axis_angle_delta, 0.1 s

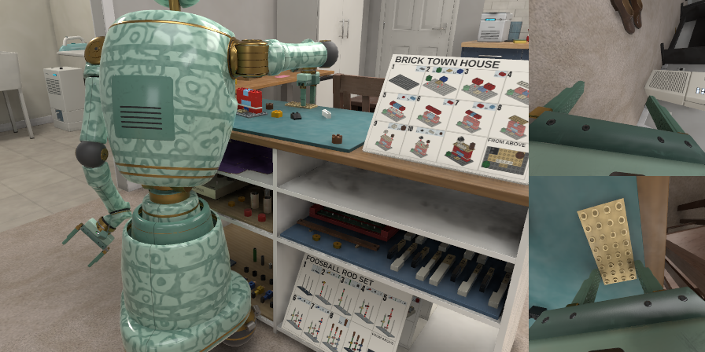R 650 -346 814, -1 -1 -100, 91 -41 -1, 61. L 18 392 362, -43 63 -64, -4 70 72, 110. Base. Camera -1089 -561 1148, 91 21 -36, 22 -97 -1

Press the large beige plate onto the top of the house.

right position: -0.1 0.0 -0.5; rotation: 0.04 -0.99 -0.16 0.1
left position: 0.0 0.0 0.0
base: 0.0 0.0 0.0
